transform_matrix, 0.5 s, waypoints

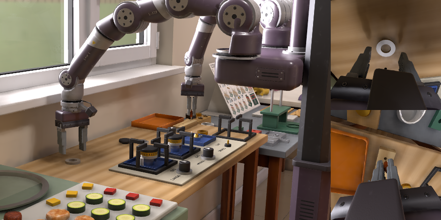R 469 -418 57, 0 0 -100, -90 -43 0, 10. L 561 262 48, -1 0 -100, -37 -93 0, 62. Base. Camera -432 1540 514, 45 -87 -21, -88 -47 3
right matrix: 0.429 -0.903 0.001 0.469 -0.903 -0.429 0.002 -0.418 -0.001 -0.001 -1.000 0.057; gripper: 0.010
left matrix: 0.928 -0.373 -0.008 0.561 -0.373 -0.928 0.002 0.262 -0.008 0.001 -1.000 0.048; gripper: 0.062
base: 0.000 0.000 0.000

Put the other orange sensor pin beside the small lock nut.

right matrix: 0.414 -0.910 -0.008 0.374 -0.910 -0.414 0.000 -0.277 -0.003 0.007 -1.000 0.073; gripper: 0.000
left matrix: 0.928 -0.373 -0.008 0.560 -0.373 -0.928 0.001 0.263 -0.007 0.002 -1.000 0.048
